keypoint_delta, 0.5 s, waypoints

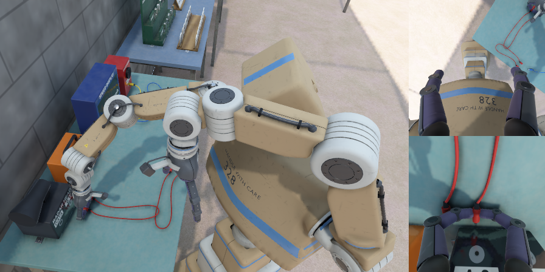R -365 1041 593, -11 99 1, -7 0 -100, 7, tips 0 -13 128, 0 10 128. L -6 585 394, 0 100 0, -53 0 85, 126, tips 0 75 146, 0 -74 147. Base. Camera 1037, 6 71 70, 100 -8 0

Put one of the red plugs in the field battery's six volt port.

R501456500498500493499500507t500520487i500470477 L500500500 B500500500
